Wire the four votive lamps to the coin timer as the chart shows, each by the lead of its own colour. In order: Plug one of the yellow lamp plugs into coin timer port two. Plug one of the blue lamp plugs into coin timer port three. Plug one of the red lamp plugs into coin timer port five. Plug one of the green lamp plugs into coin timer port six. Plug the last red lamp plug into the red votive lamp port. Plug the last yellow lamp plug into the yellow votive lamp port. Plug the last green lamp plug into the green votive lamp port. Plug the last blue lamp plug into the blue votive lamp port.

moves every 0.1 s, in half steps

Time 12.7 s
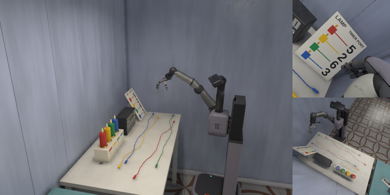C519 R539647751500600500407500537081t513490603i518589604m503590605r489590602e622645737

R502498498
Rm500499500
Ri498500500m500484499r500491501
Ri496500500m500463488r500464495
Ri496500500m501452468r502446473
Ri497500500m502462463r502455456
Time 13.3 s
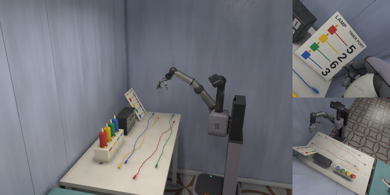C519 R539647751500600500407500537065t513490603i514589604m504546586r490545590e623645737

Rm502482471r502477459
hold
Rm500498494r500500493
Rm500500496r500500497
R500500498
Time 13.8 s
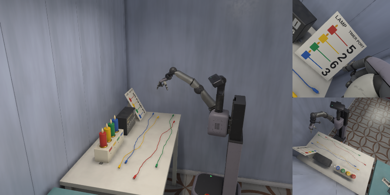C519 R539647751500600500407500537060t513489603i513589604m505536564r491533557e623645737

Re499500490
hold
Re498500480
hold
Re496502478
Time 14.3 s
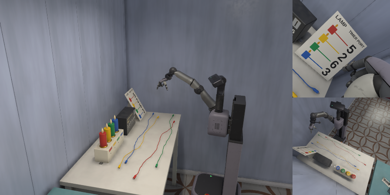C519 R539647751500600500407500537061t513489603i513589604m505537563r491533556e622645735

hold
Rt500502500i500499500e494504479
R486496483493496509500t500508501i499492501
R464496465484492520500t500511497i499488495
R438492440471486535500t500514491i500485489
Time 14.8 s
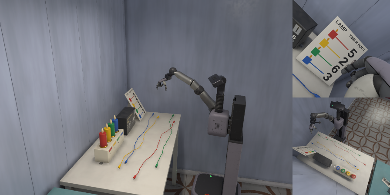C519 R537647749496600497407498536050t513496604i512581604m505537563r491533556e621646732

R418490424461482548500t500513487i500488487
R409484417452484557500t500511489i501490491
R410478423444490562500t501511493i501490496
R417470438440500562500t501511497i501490499
R425466455438508561500t501506499i501495500
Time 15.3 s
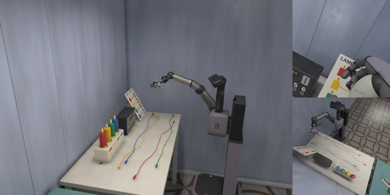C519 R517643733459583462410472534020t514516590i514561592m505537563r491533556e623644731

R436464480437518557500i500496500
R444466504437526553500i500498500
R456470527439534548500
R467476548440542544500t500502500
R479484566442550540500i501497499
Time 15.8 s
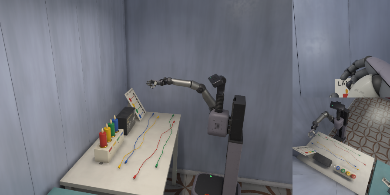C519 R506636735427542447432464564017t514518590i514558592m505537563r491533556e626642733

R488494584443554536500t499500500i500499500
R502506598447560532500t500503499i501497499
R513520607448564527500t500502500i500501500e507494489
R528532614452568523500e504496476
R540544619456570519500
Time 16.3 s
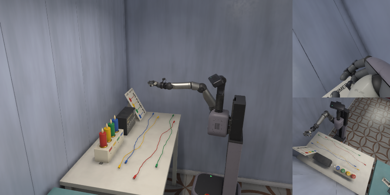C519 R506638756404509474472484595013t514521590i515558591m505537563r491533556e627641733

R554554619457574514500e505496487
R566564618459576510500e506496499
R580572611462578506500
R593580603464578502500
R604584592466578497500
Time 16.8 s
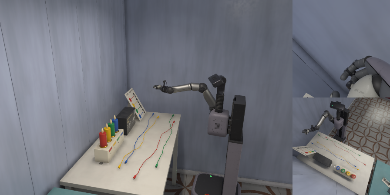C519 R521651781403503524524511597014t514521590i515558591m505537563r491533556e629640731

R613586583467578493500
R622588570469578489500
R628588557471576487500
R635586543472576485500
R640584530472576483500
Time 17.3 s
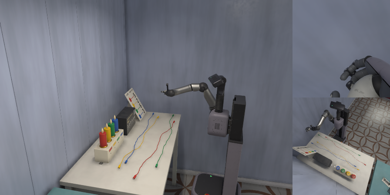C519 R546669795428518567570525567014t514521590i515558591m505537563r491533556e630639732

R642580516474576479500e500500500
R645574503473576477500
R647568487473576473500
R648562475473576471500
R647554463475576468500
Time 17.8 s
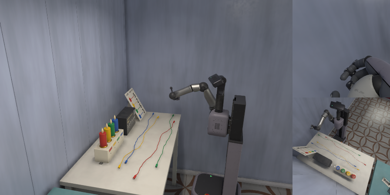C519 R577685795475542587597518519014t514521590i515558591m505537563r491533556e631639733

R642548457475572468500e500500504
R624540457477564470500
R601532464481552476500
R568520475488536483500
R537510486493520491500
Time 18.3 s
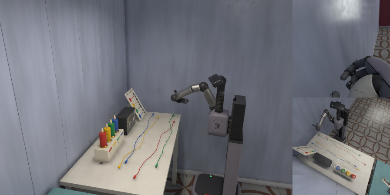C519 R600693788516554583598501480014t514521590i515558591m505537563r491533556e631639734

hold
hold
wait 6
R502498498
R502492498e500492498
R502480498e500482498
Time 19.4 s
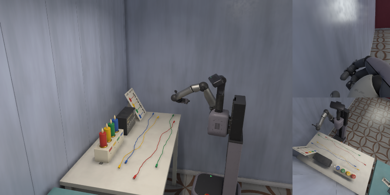C519 R601693788519554582598500478014t514521590i515558591m505537563r491533556e631638734

R500466498e500468498
R500452498e500456500
R500440498e502446500
R500432498e504440500
R500432498e504440500
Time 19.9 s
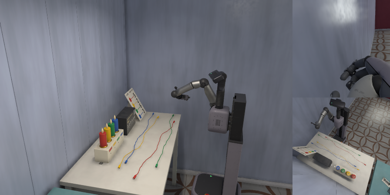C519 R601682788519554582598500478014t514521590i515558591m505537563r491533556e632630734

R500436498e502442500
R500440498e502444500
R500444498e500444500
R502444498e500444500
R502444498e500444500
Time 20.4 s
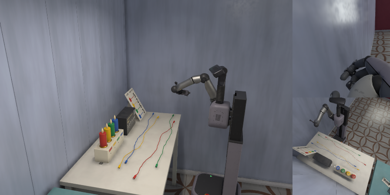C519 R601670787519554582598500478014t514521590i515558591m505537563r491533556e632618734

R502444498e500444500
R500444498e500444500
R500444498e500444500
R500444498e500444500
R500444498e500444500
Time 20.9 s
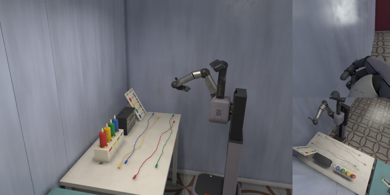C519 R601659787518554582598500478014t514521590i515558591m505537563r491533556e632607734

R500444498e500444500
R500444498e500444500
R500444498e500444500
R502444498e500444500
R502448498e498444500
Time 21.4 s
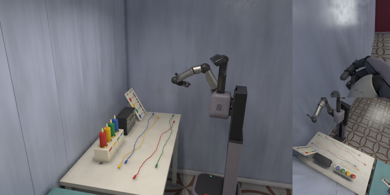C519 R601648787519554582598500478014t514521590i515558591m505537563r491533556e632596734

R502456498e496448500
R500468498e496462500
hold
hold
hold
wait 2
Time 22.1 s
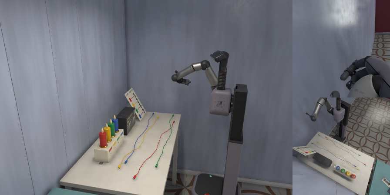C519 R601643787519554582598500478014t514521590i515558591m505537563r491533556e631589734

B503505504
B509512510
R498498496 B515520518
B520527524
B524535530
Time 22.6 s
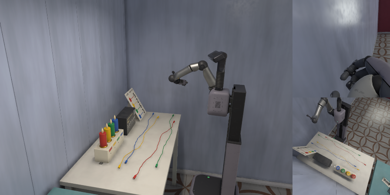C519 R589643780515554583598500482014t514521590i515558591m505537563r491533556e622589728

B528541535
B531546540
B535551544
B537555547
B539558550
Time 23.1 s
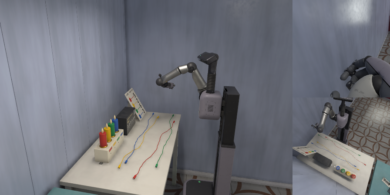C519 R552643750503554584600500497014t514521590i515558591m505537563r491533556e592589703

B540560551
B541561552
B540561552
B539560551
B538557549
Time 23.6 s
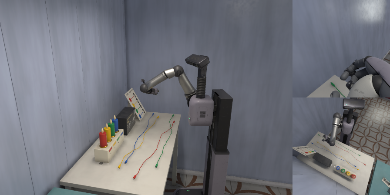C519 R512643704487554583599500515014t514521590i515558591m505537563r491533556e560589666

B536553546
B533548542
B530543537
B526537532
B522531527
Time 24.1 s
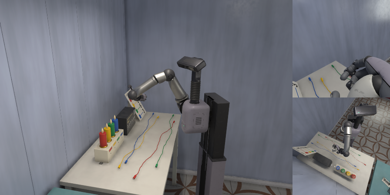C519 R487643664475554580595500530014t514521590i515558591m505537563r491533556e540589633

B517524521
B511516514
B505508507
hold
hold
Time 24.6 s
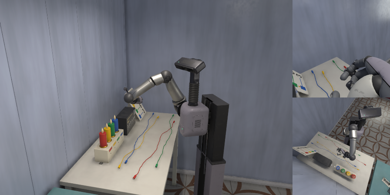C519 R481643650471554579594500534014t514521590i515558591m505537563r491533556e535589622

hold
hold
hold
hold
hold
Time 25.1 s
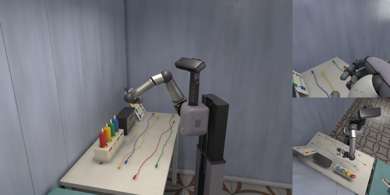C519 R481643651471554579594500534014t514521590i515558591m505537563r491533556e535589623

hold
E491504
E467515
E434530
E400545
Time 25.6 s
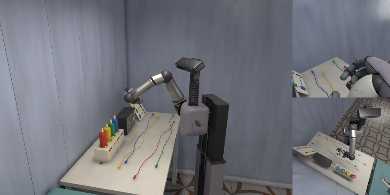C519 R481643651471554579594500534014t514521590i515558591m505537563r491533556e535589623

E374557
E362562
E364561
E383553
E414539
